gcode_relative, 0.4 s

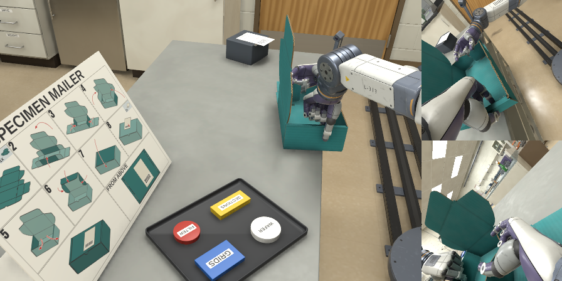R 596 -42 853, -5 100 3, 100 5 -4, 41, tips 16 8 125, 17 85 125, 6 44 73, -10 40 65, -21 39 59. L 527 163 827, -4 16 -99, -25 95 17, 7, tips 15 -31 123, 16 -61 124, 6 -45 63, -10 -43 56, -22 -42 51. Base. Camera 564 1031 1374, 23 -79 -57, -96 -28 0

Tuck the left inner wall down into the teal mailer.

T1 G91 G1 X0.0 Y0.0 Z0.0 A0.0 B0.0 C0.0 S41.6
T2 G91 G1 X0.3 Y0.4 Z10.5 A4.1 B0.9 C0.2 S0.0
T2 M100 (thumb) -0.5 9.6 2.6
T2 M100 (index) -1.5 -10.0 3.2
